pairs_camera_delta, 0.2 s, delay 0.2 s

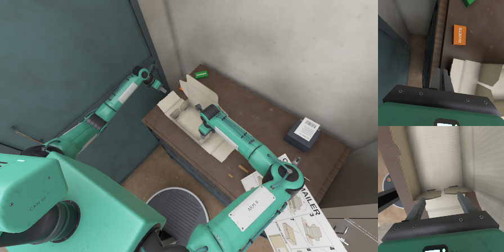R 107 29 986, 6 38 92, 70 -68 23, 82. L -163 -230 1190, 51 32 80, 65 46 -60, 7. Base. Camera 1004, -14 -45 -88

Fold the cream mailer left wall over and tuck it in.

R: position x=+5 y=+9 z=+15 rotation rx=-1.0 ry=+0.4 rz=+0.4 grip=+2 | L: position x=+23 y=+31 z=+11 rotation rx=+3.7 ry=+9.1 rz=-8.7 grip=+27 | base forward=+0 left=+0 turn_left=+0.0
